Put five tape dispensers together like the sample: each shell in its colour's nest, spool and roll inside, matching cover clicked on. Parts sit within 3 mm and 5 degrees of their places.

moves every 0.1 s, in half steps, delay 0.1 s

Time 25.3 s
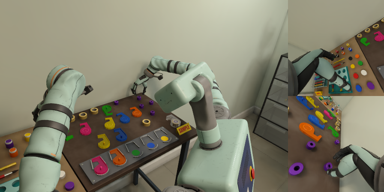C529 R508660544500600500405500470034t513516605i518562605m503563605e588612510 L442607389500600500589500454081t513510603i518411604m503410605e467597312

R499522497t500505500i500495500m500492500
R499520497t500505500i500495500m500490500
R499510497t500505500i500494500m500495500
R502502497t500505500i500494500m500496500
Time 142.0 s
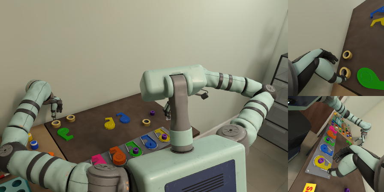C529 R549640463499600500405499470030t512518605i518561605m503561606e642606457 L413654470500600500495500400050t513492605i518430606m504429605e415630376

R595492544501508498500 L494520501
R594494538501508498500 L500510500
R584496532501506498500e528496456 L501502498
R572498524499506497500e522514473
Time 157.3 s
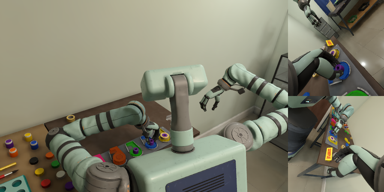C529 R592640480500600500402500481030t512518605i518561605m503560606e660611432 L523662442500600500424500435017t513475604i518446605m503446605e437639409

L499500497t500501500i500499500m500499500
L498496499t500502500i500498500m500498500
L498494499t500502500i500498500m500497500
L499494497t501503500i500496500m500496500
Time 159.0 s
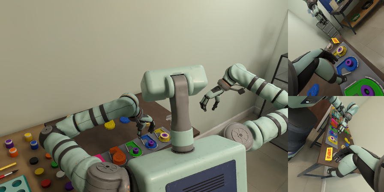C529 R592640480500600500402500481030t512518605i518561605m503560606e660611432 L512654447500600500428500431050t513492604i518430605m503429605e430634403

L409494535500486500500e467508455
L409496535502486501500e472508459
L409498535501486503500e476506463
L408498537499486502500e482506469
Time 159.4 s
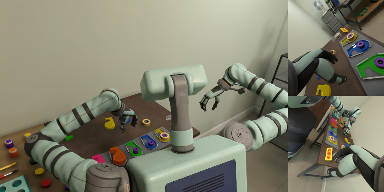C529 R592640480500600500402500481030t512518605i518561605m503560606e660611432 L492653455500600500436500423050t513492604i518430605m503429605e423635393

L408496537500486500500
L409498535502486501500
L409496535502486501500
L409496535502486501500
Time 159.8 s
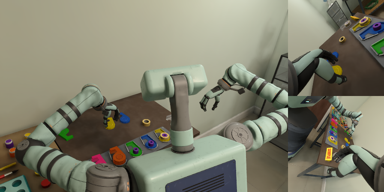C529 R592640480500600500402500481030t512518605i518561605m503560606e660611432 L475653462501600500443500418050t513492604i518430605m503429605e420636389

L409496535502486501500
L409498535501486503500
L409498535501486503500
L411498536502484501500
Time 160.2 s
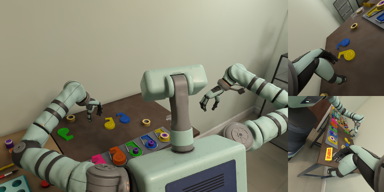C529 R591640480500600500402500481030t512518605i518561605m503560606e660611432 L452653472500600500453500412050t513492604i518430605m503429605e419635387

L410500538502484501500
L413506537502486501500
L424512530501488503500
L438516523501490503500
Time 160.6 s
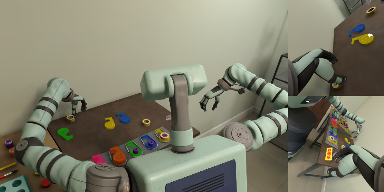C529 R591640480500600500402500481030t512518605i518561605m503560606e660611432 L435654479501600500462500408050t513492604i518430605m503429605e421635390

L459516517
L477514509502496501500
L491510504
L498506499
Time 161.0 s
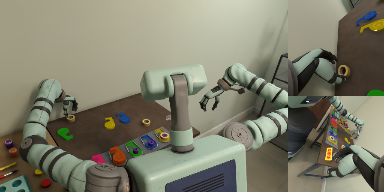C529 R591640480500600500402500481030t512518605i518561605m503560606e660611432 L424659483500600500467500406050t513492604i518430605m503429605e423636393

hold
hold
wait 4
L502498497
hold
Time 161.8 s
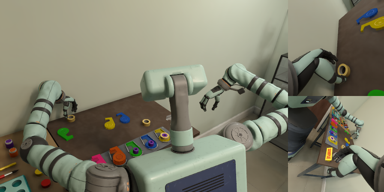C529 R591640480500600500402500481030t512518605i518561605m503560606e660611432 L424660483500600500467500406050t513492604i518430605m503429605e423636392

hold
hold
L500506500
L499516502t500496500i500503500m500503500
L498520499t500491500i500509500m500508500
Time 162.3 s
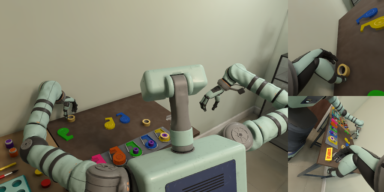C529 R592640480500600500402500481030t512518605i518561605m503560606e660611432 L424661484500600500467500406050t513492604i518430605m503429605e423637393

L499518497t500498500i500502500m500503500
L499510497t500494500i500504500m500501500
L499504497t500499500m500502500
Lt500496500i500505500m500505500
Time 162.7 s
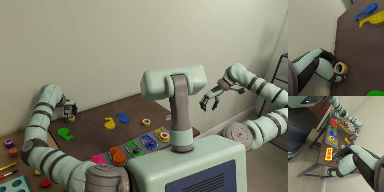C529 R591640480500600500402500481030t512518605i518561605m503560606e660611432 L424665484500600500467500406041t513487605i518434605m503433605e423639392

Lt500496500i500505500
Lt500501500i500499500m500505500
Lt500495499i500502500m501500500
Lt501489498i499505499m501501499
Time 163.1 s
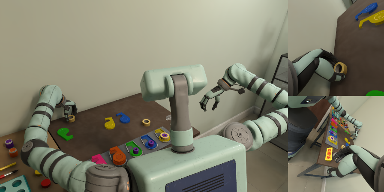C529 R592640480500600500402500481030t512518605i518561605m503560606e660611432 L424665484500600500467500406036t513486605i518437605m503438605e423639392

Lt501486498i499508499m500502499
Lt501489498i500507499
L502496497t500489498i500509498m500505499e496480500
Lt500489498e489454495
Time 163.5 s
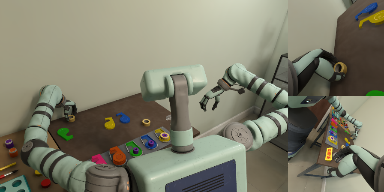C529 R591640480500600500402500481030t512518605i518561605m503560606e660611432 L424665484500600500467500406033t513483604i518437605m503437605e422637392

Lt500488498e490444494
L499496497t501487497e495444497
Lt501486497m500505499e501446503
Li499509499e504448505
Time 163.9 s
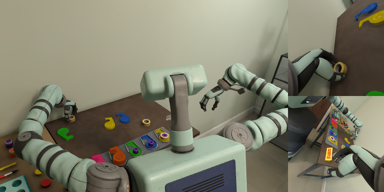C529 R592640480500600500402500481030t512518605i518561605m503560606e660611432 L424665484500600500467500406033t513483604i518438605m503437605e420625390

Le506452509
Le509454508
Lt501485497i500510498e513454513
Le516456515
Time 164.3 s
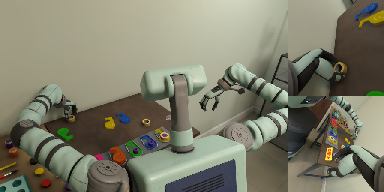C529 R591640480500600500402500481030t512518605i518561605m503560606e660611432 L424665484500600500467500406033t513483604i518438606m503437605e422613390

Le518460516
Lt502484497m500506499e522460518
Le522466521
Le518478513
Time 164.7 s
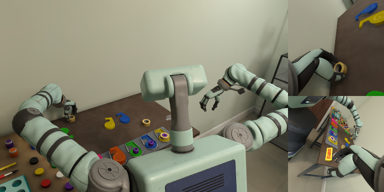C529 R591640480500600500402500481030t512518605i518561605m503560606e660611432 L424665484500600501467501406033t513483604i518438605m503437605e424606391

hold
hold
hold
L499498497
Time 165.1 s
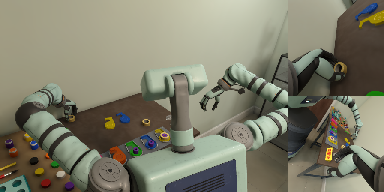C529 R591640480500600500402500481030t512518605i518561605m503560606e660611432 L424665484500600500467500406033t513483605i518438605m503438605e426602392

L499496497
L500488496
L500478496
L501468498e501502503
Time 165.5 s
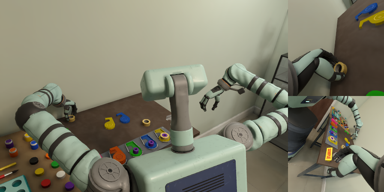C529 R591640480500600500402500481030t512518605i518561605m503560606e660611432 L424664484500600500467500406033t513483605i518438605m503438605e426602392

L502462497e498504503
L508462491500502500500e494504494
L519464486500508500500e494502491
L536474473500516500500e489506484
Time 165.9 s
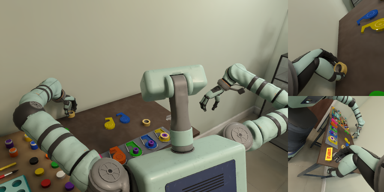C529 R591640480500600500402500481030t512518605i518561605m503560606e660611432 L425657483500600500465500406033t513483605i518438605m503438605e425601389

L551482464500524500500e485510479
L564488455498530499500t500484496i499510497
L573492449498534499500
L576494447500534500500
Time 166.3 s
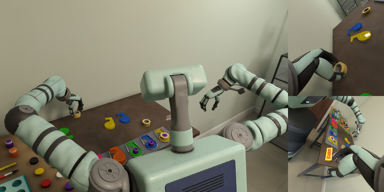C529 R591640480500600500402500481030t512518605i518561605m503560606e660611432 L437653475499600500448500414033t513483605i518438605m503438605e422601383

L578496448501534498500
L578498448499536497500
L578498448498536499500e499498494
L576498447498536499500e503492499
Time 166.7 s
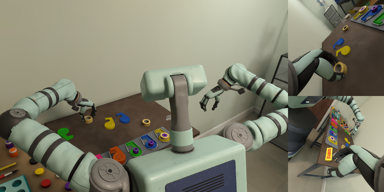C529 R592640480500600500402500481030t512518605i518561605m503560606e660611432 L452653466499600501430500428033t512483604i518438605m503438605e420601379

L577498445498536499500
L579498446498536499500
L578498448499536497500
L578498448499536497500
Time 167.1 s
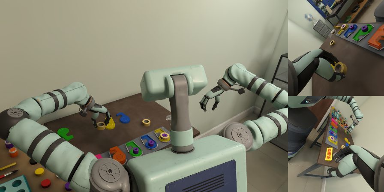C529 R592640480500600500402500481030t512518605i518561605m503560606e660611432 L471653453499600501412499452033t512483604i518438605m503438605e420599378

L578498448498536499500
L578498448498536499500e511494524
L576498447498536499500e514490526
L577498445498534499500
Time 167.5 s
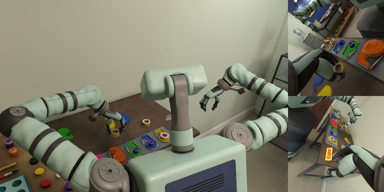C529 R591640480500600500402500481030t512518605i518561605m503560606e660611432 L488653442499600501403499477033t512483604i518438605m503438605e423597382

L575500448498534499500
L566498456499530497500
L552500462499524497500
L536506473498516499500
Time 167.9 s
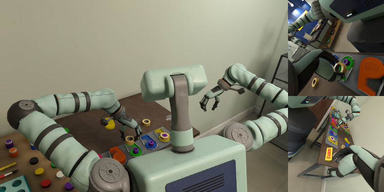C529 R592640480500600500402500481030t512518605i518561605m503560606e660611432 L502653433499600500400499499033t512483604i518438605m503438605e425597387

L521512482500510500500
L508512491
L502508497
hold
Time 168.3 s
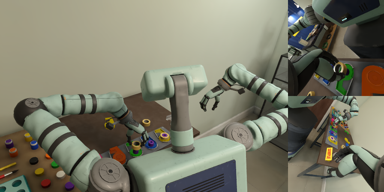C529 R592640480500600500402500481030t512518605i518561605m503560606e660611432 L507656429499600500400499507033t512483604i518438605m503438605e427598391

hold
L499498497
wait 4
L497498498
hold
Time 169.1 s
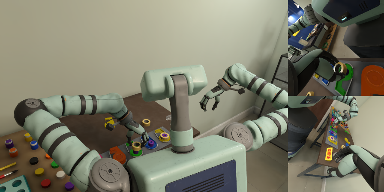C529 R592640480500600500402500481030t512518605i518561605m503560606e660611432 L507657429500600500400500507033t512483604i518438605m503438605e427598391

hold
hold
L499500497500502500500
L498506496
L498512496e499506502
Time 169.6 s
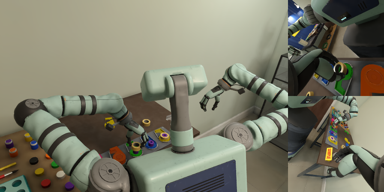C529 R592640480500600500402500481030t512518605i518561605m503560606e660611432 L507658429500600500400500508033t512483604i518438605m503438605e427599391

L498516496e500506504
L499514497e500508504
L499510497t501488498i500507499m501505499e500508504
L499506497t500496500i500503500m500502500
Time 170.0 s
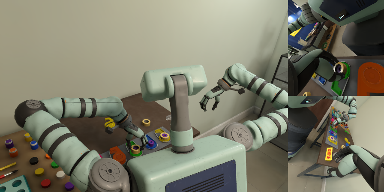C529 R592640480500600500402500481030t512518605i518561605m503560606e660611432 L507661429500600500400500508033t512483604i518438605m503438605e427600392

L499504497t500501500i500499500m500499500
Lt500501500i500499500m500499500
Lt500501500i500498500m500498500
L499496497t500502500i500498500m500497500
